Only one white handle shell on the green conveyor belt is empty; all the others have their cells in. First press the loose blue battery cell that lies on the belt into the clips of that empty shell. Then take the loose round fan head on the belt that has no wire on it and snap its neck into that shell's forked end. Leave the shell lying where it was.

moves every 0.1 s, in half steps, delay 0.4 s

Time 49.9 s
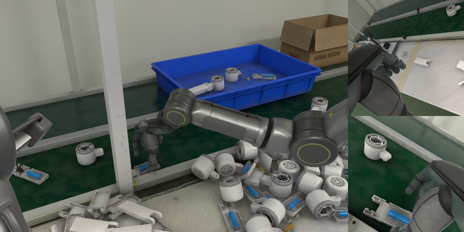C529 R473650453483598490446499584048t518511648i518601649m507552589r489548578l474546571e581608416 L438581305500600500594500467114t518513647i525376648m505375649r485375645l467377622e505588256

R487498530
R486496531
R486492528
R493484519t500501500
R501474506
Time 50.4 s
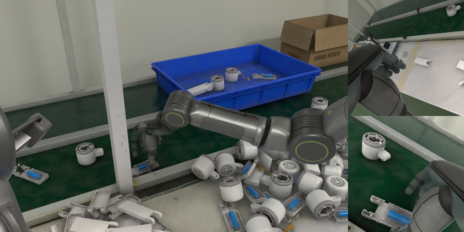C529 R471652457482598489446499584048t518510648i518601649m507552589r489548578l474546571e579606418 L438581305500600500595500467114t518513647i525376648m505375649r485375645l467377622e505588256

R503460497
R505450496
R503460497
hold
hold
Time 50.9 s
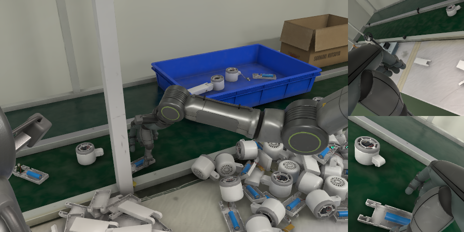C529 R469650461482598489446500584048t518511648i518601649m507552589r489548579l474546571e577603421 L438582305500600500594500467114t518513647i525376648m505375649r485375645l467377622e505588256

hold
hold
hold
R502496499
hold
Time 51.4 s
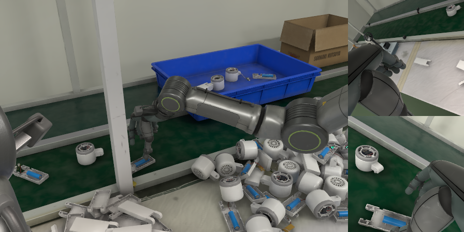C529 R469644461482598489446499584048t518511648i518601649m507552589r489548579l474546571e577603422 L438581305500600500595500467114t518513647i525376648m505375649r485375645l467377622e505588256

hold
R501496497t500499500i500501500
Rt500494501i500507501
Rt500486501i500514500
Rt500482500i500516500
Rt500483498i500516498
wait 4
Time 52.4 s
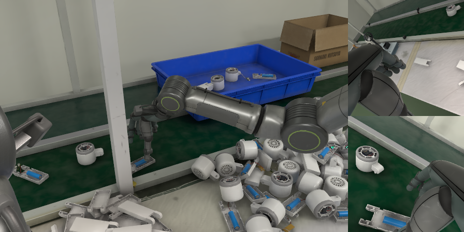C529 R469644460482598489446499584073t518494649i518617649m507552589r489548579l474546571e577603422 L438581305500600500595500467114t518513647i525376648m505375649r485375645l467377622e505588256

R504498498500498500500t500502501i500499501
R503500497t500504501i500498501
R505500496502496499500t500506502
R505500496t500509502i500494502m500500498r500500498l501500499
R505500496501496497500t500501500i500495500m501500500r499500500l501500500
R505500496t500500499i500495500m500500501
R505500496499496498500i500499499m500500501r500500501
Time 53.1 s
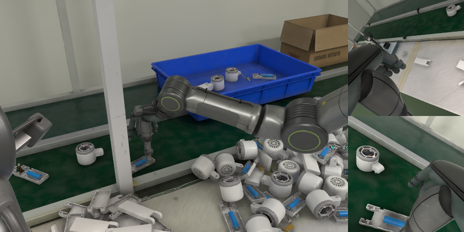C529 R469644460482598489446499584079t518490648i518621649m507552589r489548579l474546571e577603422 L438581305500600500595500467114t518513647i525376648m505375649r485375645l467377622e505588256

R504500494t500502500i500503498
R505500496502496499500t500505500i500505498
R504500494502496499500t500502499i500503498
R504500494502496499500t500503500i500509498
R504502494501496497500t500503500
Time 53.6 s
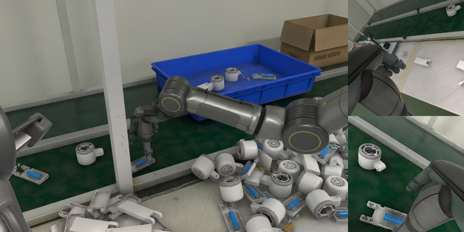C529 R470645459484598489443500582069t518494649i518611651m507552589r488548578l475546571e577603422 L438581305500600500595500467114t518513647i525376648m505375649r485375645l467377622e505588256

Rt500504500
R505500496501496497500t500505500
R505500496
R504500494502496499500t500504500
R504500494
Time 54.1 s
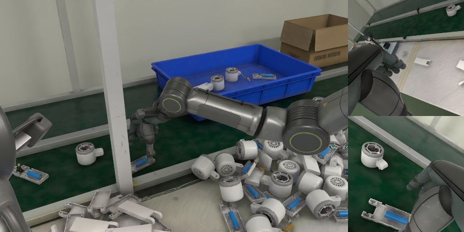C529 R470645459485598490441500581068t518499648i518618650m507552589r488548578l475546571e578603421 L438581305500600500595500467114t518513647i525376648m505375649r485375645l467377622e505588256

R504500494502496499500t500505500
R505500496t500505500
R505502496499496498500
R505502496499496498500t500504498
R503506497
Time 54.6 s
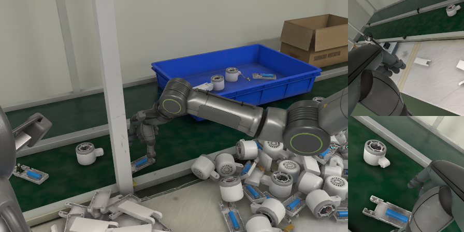C529 R471646458487599490439500580063t518505648i518620649m507552589r488548578l475546571e578604421 L438581305500600500595500467114t518513647i525376648m505375649r485375645l467377622e505588256

R503510497502496499500t500505494
R504514498t500506491
R502516499502496499500t500508486
R502518499t501506496i500496501m500500499
R502518499t500507500i500481501m500500497r500500498l500501498
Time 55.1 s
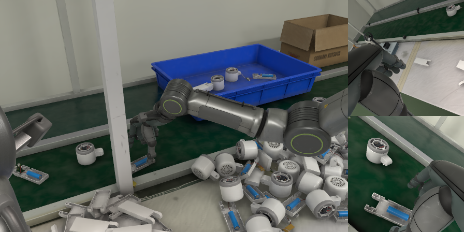C529 R471647457488599490437500578056t518512647i518620649m507552589r488548578l475546571e578604420 L438581305500600500595500467114t518513647i525376648m505375649r485375645l467377622e505588256

R502516499500498500500t501503493i500499500m500499500r500500501l500500501
R502512499t500502491i500502499m500500501r500500501l500500501
Ri500503498r500500501
Ri500493499
Ri500491499
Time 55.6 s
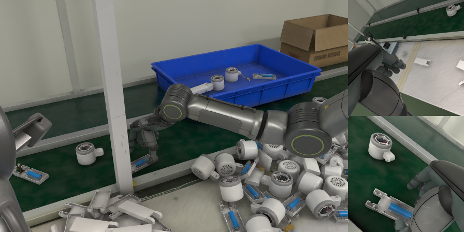C529 R471651457489599491436500576038t519523637i518607651m507552587r488548578l475547570e578605420 L438581305500600500595500467114t518513647i525376648m505375649r485375645l467377622e505588256

Ri500490499
Ri500490494
Ri500489488
Ri501490484
Rt500498502i501494492
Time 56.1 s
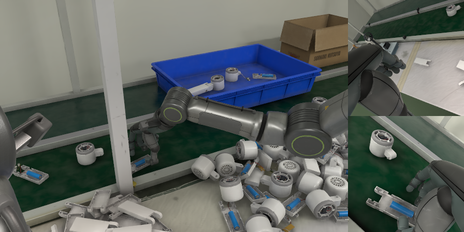C529 R471652457489599490435500576037t519524628i518607649m507552588r488548579l475546571e578605420 L438581305500600500595500467114t518513647i525376648m505375649r485375645l467377622e505588256

Rt500503499i500499503m500500498r500500498l500500498
Rt500499499i500500497m500499500r499500500l500500499
Rt499498502i499500498m500500501r499500500
Rt500500503i500497497m500500499r500500499l501500499
Rt500500499i500500498m500501500r500500501l501500501
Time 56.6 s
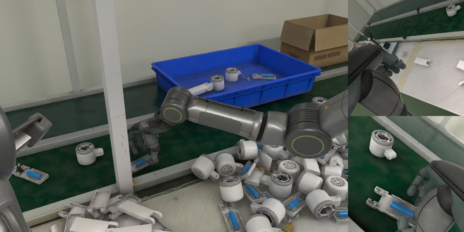C529 R471652457489599490435500576029t519523629i519590634m507552588r488548579l475546571e578605420 L438581305500600500595500467114t518513647i525376648m505375649r485375645l467377622e505588256

R502494499502500499500t500500499i500500499
R502488499t500502499i500498499m500500499r500500499l500500499
R502482499t500500499i500500497m500500501r501500500l500500501
R502482499t500501500i500499499m500499500l501500500
R502486499t500503499i500497499m500500498r500500498l500500499
R502490499t500499500i500500499m500500501r499500500l500501500
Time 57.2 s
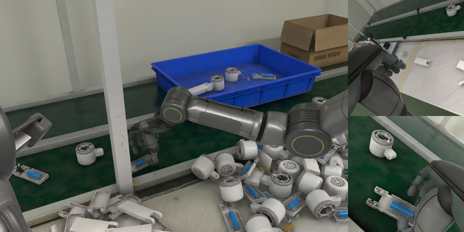C529 R471652457489599491435500576029t519524629i519589632m507552588r488548579l475546571e578605420 L438581305500600500595500467114t518513647i525376648m505375649r485375645l467377622e505588256

Rm500500501l500500501
Rt501498500i500502499l500500501
Rr500500501
hold
hold
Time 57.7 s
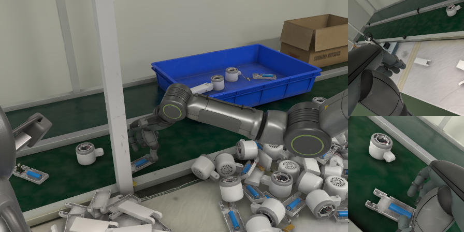C529 R471650457489599491435500576026t519525628i519586630m507552588r488548577l475547570e578604420 L438581305500600500595500467114t518513647i525376648m505375649r485375645l467377622e505588256

R502514499
R502530499
R504538498
R504536498
R502530499
R502524499
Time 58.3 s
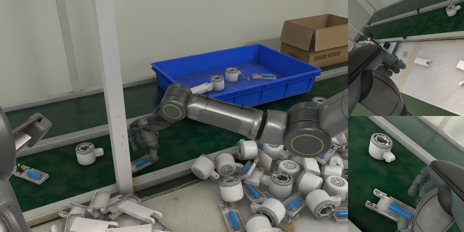C529 R471651457489599491435500576028t520524628i519588629m507552588r488548579l474547571e578605420 L438581305500600500595500467114t518513647i525376648m505375649r485375645l467377622e505588256

R502516499
hold
hold
hold
Rt500504500i500497500
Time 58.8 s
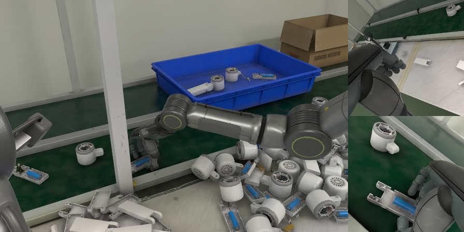C529 R471658457490599491435500576028t520524628i519588629m507552588r488548579l474547571e578605418 L438581305500600500595500467114t518513647i525376648m505375649r485375645l467377622e505588256

Rt501507500i501493500
Rt501510500i501490500
Rt501508500
Rt499499499i500500499m500500499r500500499
Rt500501498i501498498m500500496r500500497l501500497
Rt500503498i501496497r500500496
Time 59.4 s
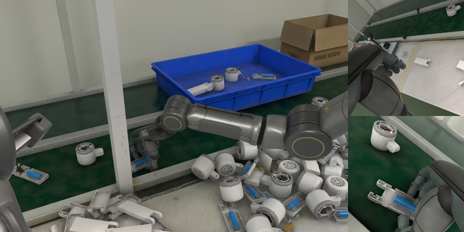C529 R471658457489599491435500576020t520529628i520582629m507552588r488548579l474547571e578605418 L438581305500600500595500467114t518513647i525376648m505375649r485375645l467377622e505588256

Rm500500496l501501497
R502494499t500505500i500494499m500500496r500500497l501501497
R502488499m500500496r500500497l501501497
R502482499i501494499m500500496r500500497
R502474499t500504499i500496499m500500496r500501497l500500497
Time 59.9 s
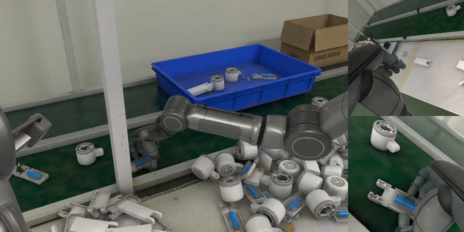C529 R471659457490599491435500576019t520530627i520582628m507552584r488548575l475547568e578605418 L438582305500600500595500467114t518513647i525376648m505375649r485375645l467377622e505588256

R502468499t500502499i500498499r500501497
R502462499m500501499l500501498
R501466497r500502499l500501500
R502476499m500500501
hold
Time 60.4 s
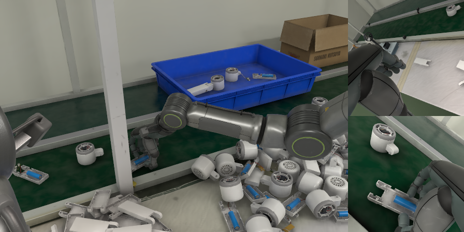C529 R472655457489599491435500576020t520529628i520582629m507552578r488548570l475548564e578605419 L438581305500600500594500467114t518513647i525376648m505375649r485375645l467377622e505588256

Rm500500501r500500501
R502498499
hold
hold
hold
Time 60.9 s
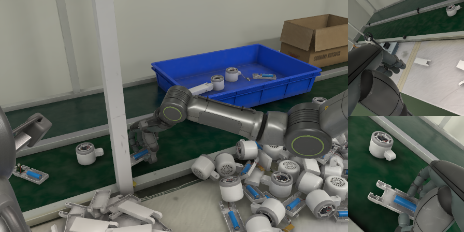C529 R471651457489599491435500576020t520529628i520582629m507552579r489550570l474549564e578605420 L438581305500600500595500467114t518513647i525376648m505375649r485375645l467377622e505588256

R508496503496486500500
R514496507492474502500
R521494512489462501500
R522494514486456502500t501503499i501496499
R524492513486454502500m500500499r499501499l500500499
R523492512485454505500t501504499i501495499m500501497r499501497l500500498
R523492507485454505500t500505499l500501498
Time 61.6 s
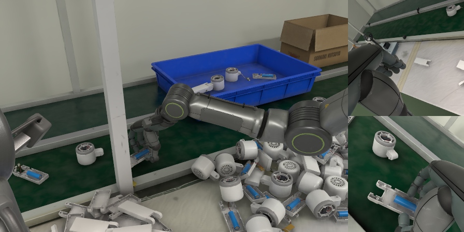C529 R473651457491599487427502568020t520529628i520582629m507553579r489550570l474549564e581604423 L438582305500600500594500467114t518513647i525376648m505375649r485375645l467377622e505588256

R524492504484452503500i500494498m500501497
R522492501486452502500r500501498l500501499
R520494495486452502500t501506498i501493498
R520494491484454503500
R521496488484454503500
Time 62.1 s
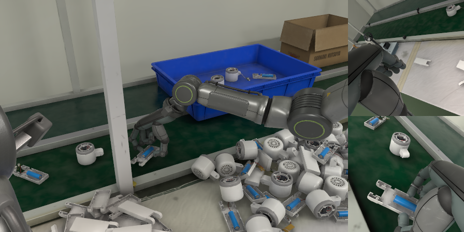C529 R478651459496597475409507540020t520529628i520582629m507554576r488551568l474550562e584600434 L438581305500600500595500467114t518513647i525376648m505375649r485375645l467377622e505588256

R521494488484454503500
R520496486486452502500
R517496488486454502500
R516500486486456502500
R516508482488466503500
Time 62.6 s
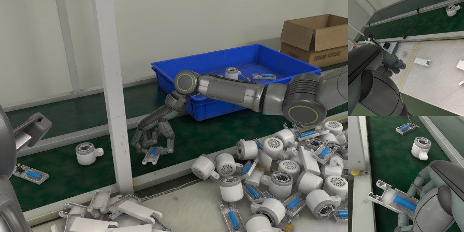C529 R482650457505593464401508507020t521530628i520581629m507554575r488551567l474550561e581593440 L438581305500600500595500467114t518513647i525376648m505375649r485375645l467377622e505588256

R519518478492478502500
R517524479
R512524483i501495498
R507516490t500503499i501497499
Rt499502499i500498499m500500501r500500501l501499501
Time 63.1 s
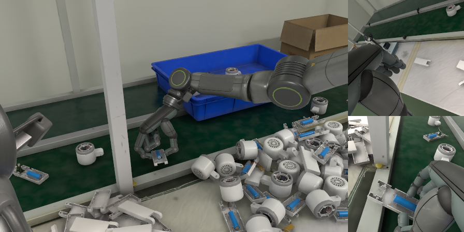C529 R485652454514590459403505478020t521530628i520581629m507554575r488551567l474550561e572583442 L438582305500600500595500467114t518513647i525376648m505375649r485375645l467377622e505588256

Rt500501500i500499500r500500501l501500500
Rt500499500i500499500m500500499r500500499l500501500
Ri500499500m500500499r500500499l500501500
Rt500499500i500500499
Rt500499500i500501500
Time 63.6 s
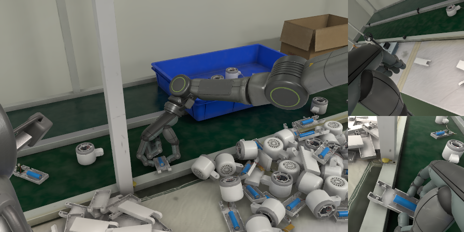C529 R486656453515590458403505477021t520530628i520583630m507554576r488551567l474550561e570583440 L438581305500600500595500467114t518513647i525376648m505375649r485375645l467377622e505588256

Rt500497500i500503500
Rt499493501i499506500m500499504r500499502l500498502
Rt499495500m500499507r500498505l500499503
Rt499498500i499503500m500500507r500499504l501497506
Rm500500507r500498507l501499503
Ri500499500m500499506l501498505
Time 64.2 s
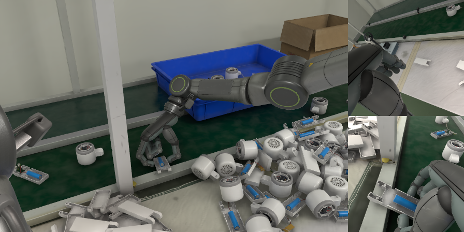C529 R486656453515590458403505477025t520526628i520585630m507554575r488551567l473551561e570583440 L438581305500600500595500467114t518513647i525376648m505375649r485375645l467377622e505588256

Rm500499505r500499506l501498504
Rm500499503r500500503
Rr500500502l501500502
Rm500500501r500500501
hold
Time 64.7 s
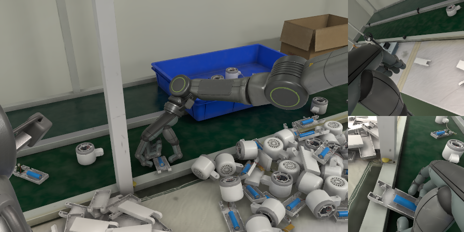C529 R486656453515590458403505477029t519523628i519588630m507552587r488548576l474547569e570583440 L438581305500600500595500467114t518513647i525376648m505375649r485375645l467377622e505588256

hold
hold
R506496495
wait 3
R503494497
hold
hold
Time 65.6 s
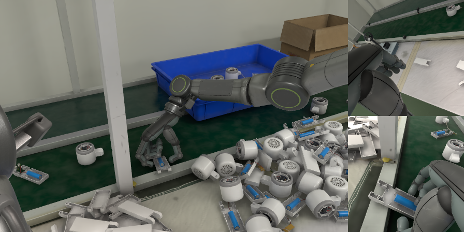C529 R487656452515590458403505477029t519523628i519588630m507552588r488548578l475546571e571584440 L438581305500600500595500467114t518513647i525376648m505375649r485375645l467377622e505588256

R503470497
R503446497 L504496498
R504422498 L504494498
R504412500 L504490498
R498402505502506499500 L501488497
R491398515503516501500 L501488497
R482392528504526500500 L501486497
R476386539506536499500 L501484497
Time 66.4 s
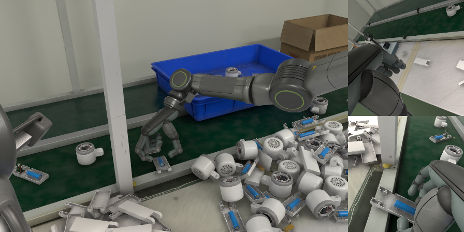C529 R487647453515590459403505477029t519523628i519588630m507552588r488548578l475546571e576586443 L438581305500600500594500467114t518513647i525376648m505375649r485375645l467377622e505588256

R471380546507540501500 L502482499
R469380547509544500500 L501482497
R463382543509544500500 L502480499
R455386536509544500500 L501480497
R444390526509542500500 L503480497
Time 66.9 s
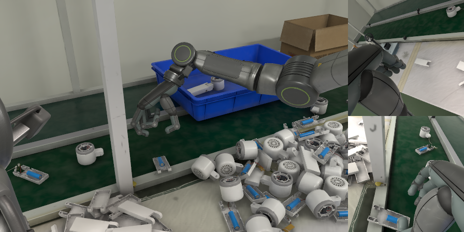C529 R483626458509591460400506492029t519523628i519588630m507552588r488548578l475546571e580583449 L438579305500600500595500467114t518513647i525376648m505375649r485375645l467377622e504586256

R431394518509540500500 L503482497
R418402504509538500500 L503480497
R407410494509536500500 L501480497
R400416484509534500500 L501480497
R396420479510532502500 L501482497
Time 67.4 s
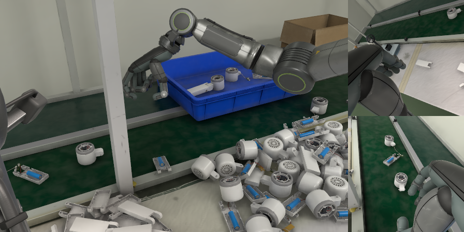C529 R473603467497594465403506524029t519523628i519588630m507552588r488548578l475546571e575574451 L438575305500600500595500467114t518513647i525376648m505375649r485375645l467377622e502584256

R394422476510532502500 L501484497
R394424476509532500500 L503486497
R401428475507532501500 L504488498
R406434477507530501500 L504490498
R420442479507526501500 L502490499
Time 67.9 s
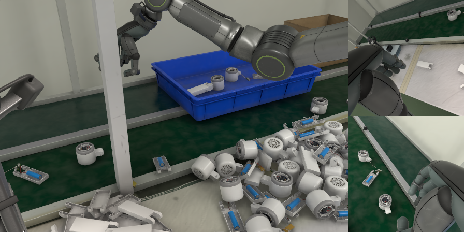C529 R453585466489595471412504548029t519523628i519588630m507552588r488548578l475546571e557561443 L438571305500600500594500467114t518513647i525376648m505375649r485375645l467377622e500581256

R433450482507520501500
R451462485507516501500
hold
R492490493
hold
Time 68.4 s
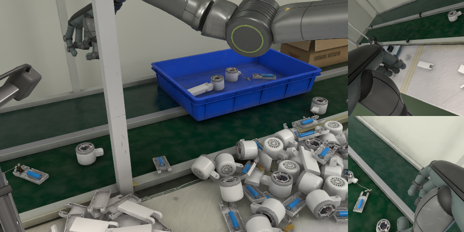C529 R432572463484596478424502565029t519523628i519588630m507552588r488548578l475546571e540538430 L438570305500600500595500467114t518513647i525376648m505375649r485375645l467377622e499580256

hold
hold
hold
hold
L504496498
